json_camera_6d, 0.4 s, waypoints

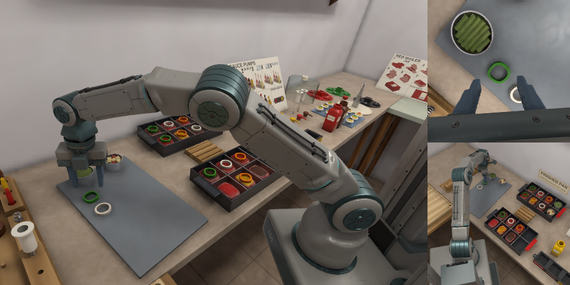R -347 110 709, -12 84 53, 97 -1 23, 54. Base. Camera 578, 12 -84 -53
{"arm": {"position": [-0.347, 0.110, 0.709], "rotation": [-0.201, -0.540, 0.817, 0.972, -0.010, 0.233], "gripper": 0.054}, "base": [0.000, 0.000, 0.000]}

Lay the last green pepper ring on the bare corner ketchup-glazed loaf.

{"arm": {"position": [-0.352, 0.148, 0.731], "rotation": [-0.198, -0.540, 0.818, 0.973, -0.009, 0.230], "gripper": 0.049}, "base": [0.000, 0.000, 0.000]}
